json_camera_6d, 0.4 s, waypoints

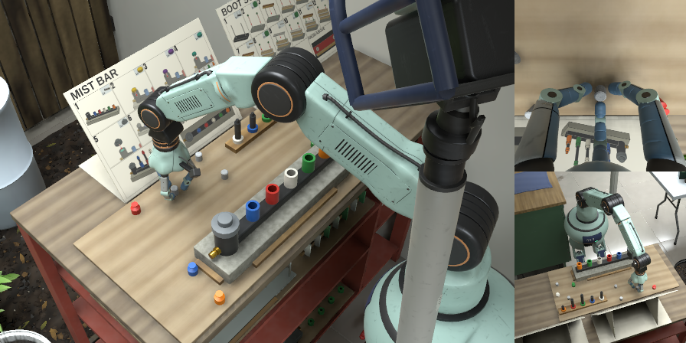R -203 40 1401, 1 69 73, -95 23 -20, 29, tips 0 -23 146, 20 11 146, -19 11 146. Base. Camera 1082, 0 -68 -73
{"arm": {"position": [-0.203, 0.040, 1.401], "rotation": [0.304, 0.690, -0.657, -0.953, 0.226, -0.203], "gripper": 0.029, "thumb": [0.000, -0.023, 0.146], "index": [0.020, 0.011, 0.146], "middle": [-0.019, 0.011, 0.146]}, "base": [0.000, 0.000, 0.000]}

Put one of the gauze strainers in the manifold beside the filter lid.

{"arm": {"position": [-0.203, 0.040, 1.402], "rotation": [0.304, 0.690, -0.657, -0.953, 0.226, -0.203], "gripper": 0.015, "thumb": [0.000, -0.013, 0.147], "index": [0.013, 0.008, 0.147], "middle": [-0.013, 0.008, 0.147]}, "base": [0.000, 0.000, 0.000]}
